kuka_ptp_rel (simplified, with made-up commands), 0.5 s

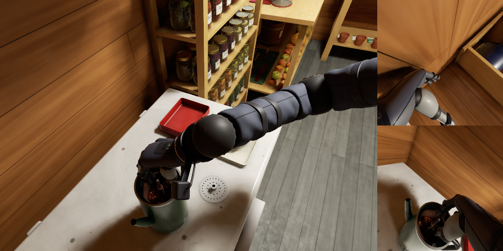R joints 41 20 -60 103 12 -79 57, 549 -15 172, 10 6 -99, 99 13 11, 24, tips 15 28 124, 24 66 126, 7 66 125, -10 40 66, -21 39 59. L joints -24 21 28 132 70 -13 46, 455 344 410, 76 -63 12, -59 -76 -26, 96, tips 15 12 123, 21 -106 124, 4 -106 125, -13 -107 122, -28 -104 102. Torso joints 865. Camera 335 173 649, 36 -58 -74, -88 -47 -6

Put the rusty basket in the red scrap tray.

R: PTP_REL {A1 -2.13, A2 -0.14, A3 -0.87, A4 -2.68, A5 -2.22, A6 3.71, A7 0.53}
R: GRIP(23.4)
